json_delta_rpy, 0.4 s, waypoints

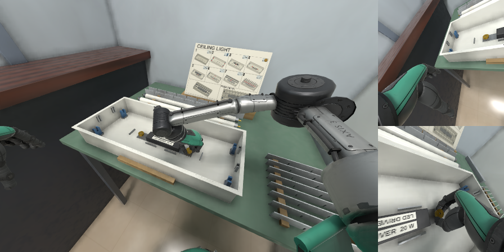R 469 -159 23, 1 0 -100, 17 -99 0, 16, tips 15 31 124, 24 63 126, 5 63 126, -10 43 56, -22 41 51. L 461 285 141, 0 0 -100, -100 0 0, 96, tips 15 12 123, 21 -106 124, 4 -106 125, -13 -107 122, -28 -104 102. Base. Head -19 31. Camera 163 -30 437, 71 -28 -65, -32 -95 6

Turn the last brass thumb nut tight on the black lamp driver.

{"right": {"position": {"x": -0.3, "y": 1.7, "z": 1.1}, "rotation": {"roll": 0.0, "pitch": 0.3, "yaw": 0.2}, "grip": 0.23, "thumb": {"thumb_x": -0.1, "thumb_y": -2.5, "thumb_z": 0.1}, "index": {"index_x": -0.4, "index_y": 2.4, "index_z": -0.6}, "middle": {"middle_x": -0.1, "middle_y": 2.3, "middle_z": -0.4}, "ring": {"ring_x": -0.1, "ring_y": 0.3, "ring_z": -0.2}, "little": {"little_x": 0.7, "little_y": -0.8, "little_z": 0.6}}, "left": {"position": {"x": -0.2, "y": 0.4, "z": 0.0}}}
